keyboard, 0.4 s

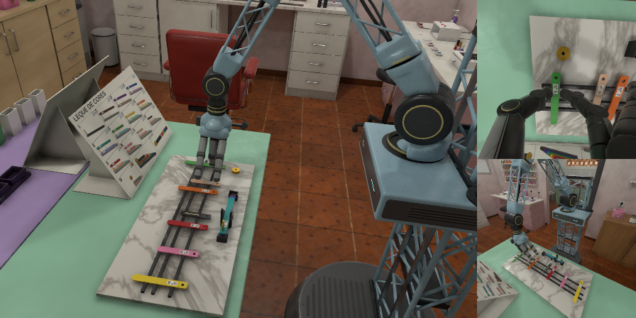R -42 721 1069, -1 100 0, -16 0 -99, 12, tips 0 -19 175, 30 124 157, 0 16 178, -30 125 157. Camera 778, 3 56 83, 100 -5 0

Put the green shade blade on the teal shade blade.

> f11 x1 thumb 0 1 0 middle 0 -1 0
